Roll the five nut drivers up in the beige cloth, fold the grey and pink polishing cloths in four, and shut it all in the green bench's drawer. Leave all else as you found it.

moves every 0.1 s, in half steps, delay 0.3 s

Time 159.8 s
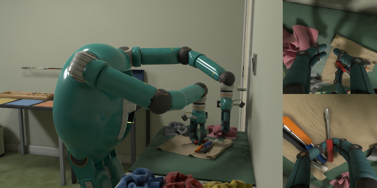C509 R564610596500600500460500591012t500484646i512514647m488514647e517552537 L598599606498600491479491403017t500517645i512484647m488484647e560516669

L497496499500486500500
L496496500502486499500
L495496498502486499500
L495494498500486500500
L497494497500486500500
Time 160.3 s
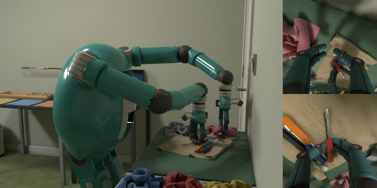C509 R564610596500600500460500591012t500484646i512514647m488514647e517552537 L597598606500600492493492401017t500517645i512484647m488484647e560514669

L497496499500486500500
L495496498501486502500
L496496500501484502500
L495496498500484500500
L496496500500486500500
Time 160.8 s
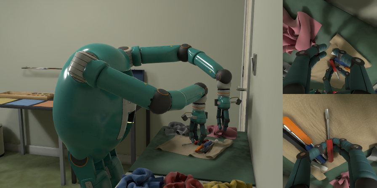C509 R564610596500600500460500591012t500484646i512514647m488514647e517552537 L596596605500600492506492400017t500517645i512484647m488484647e559513669

L496496500500486500500
L495496498500486500500
L497494497500486500500
L497494497500486500500
L495496498500488500500
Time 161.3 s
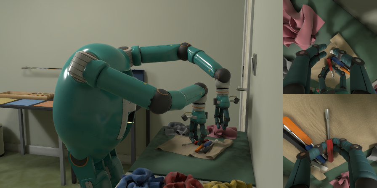C509 R564610596500600500460500591012t500484646i512514647m488514647e517552537 L594595605501600493520493402017t500517645i512484647m488484647e559511670

L496498500500488500500
L497498499500488500500
L497498499500490500500
L497496497500492500500
L497496499500492500500
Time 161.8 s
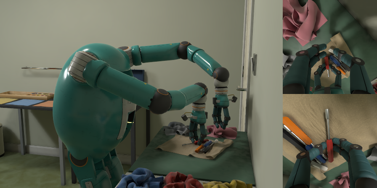C509 R564610596500600500460500591012t500484646i512514647m488514647e517552537 L593594604502600493532493406017t500517645i512484647m488484647e559509670

L497498499501492502500
L497498499501494502500
L499498498500496500500
hold
L501500502500498500500
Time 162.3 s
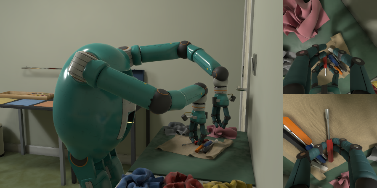C509 R564610596500600500460500591012t500484646i512514647m488514647e517552537 L593593604502600494539493408017t500517645i512484647m488484647e559509669

hold
hold
R498500501 L500502500t500496500i500504500m500505500
R497498499499498498500 L500504500500498500500i500505500
R499494498497496499500 Lt500496500i500505500m500506500
R499488498497494499500 L498504501502498499500t500496500i500505500m500506500
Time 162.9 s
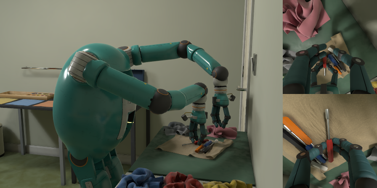C509 R564610596500600500460500591012t500484646i512514647m488514647e517552537 L593593604502600494540493409016t500517645i512484647m488484647e559508670

R500486500497492497500 L498506501502496499500t500496500i500505500m500506500
R499488498497492497500 L498506501501496502500t500496500i500505500m500506500
R499490496497492499500 L499506503501494502500t500496500i500505500
R499494496497492499500 L499506503t500496501i500504500
R499498496497490497500 L499508503502494499500t500496501i500503500
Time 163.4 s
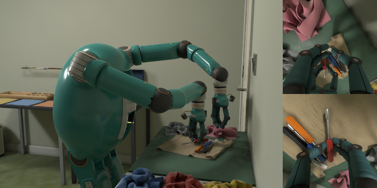C509 R564608595502600498455503589012t500484646i512514647m488514647e518550537 L592594604503600495543494410002t500511645i512491647m488492647e559509669

R500500496497488497500 L498508501503494501500t500497499i500503499m500503499
R500500496497488497500 L498508501501494502500t500494497i500506498m500505498
R500500496497490497500 L499508503501494502500t500494496m500506497
R499500496494490496500 L499508503503494501500t500492496i500507497m500506497
R499500496494488496500 L499506503502494499500t500498499i500502499m500502499
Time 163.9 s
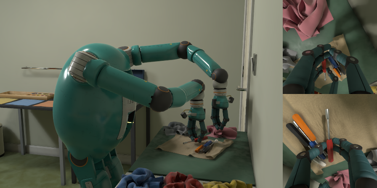C509 R564606594504600495447506585012t500484646i512514647m488514647e518549536 L592596604502600496547496412000t500506646i512495647m488496647e559509668

R500500496497488497500 L499508503500494500500
R500500496497490497500 L499508503501494502500
R499500496497490497500 L498508501501494502500
R499498496497488497500 L498508501503494501500
R500498496497488497500 L497508503503494501500
